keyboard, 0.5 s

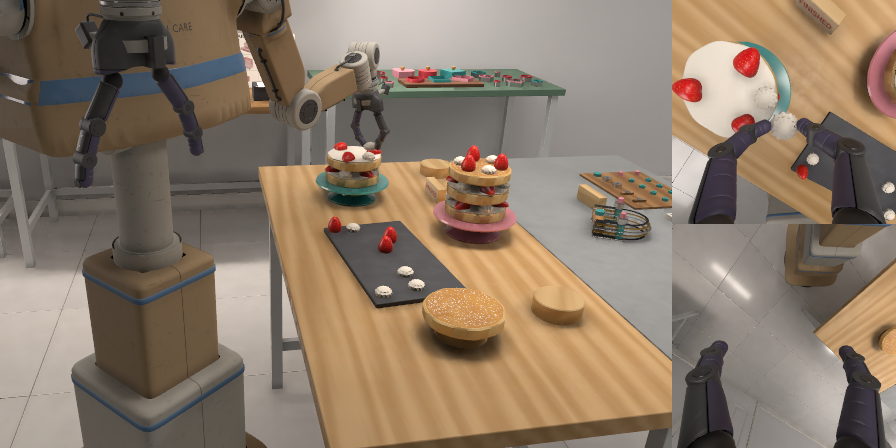R -204 222 678, 0 100 0, 61 0 79, 126, tips 0 -74 146, 0 74 147. L 106 481 1653, 13 98 14, 76 -1 -64, 29, tips 0 23 146, 0 -22 147. Base. Camera 1522, 1 40 92, 100 -3 0

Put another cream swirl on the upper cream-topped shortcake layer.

L> a16 f10 w123 i1 q18 x15
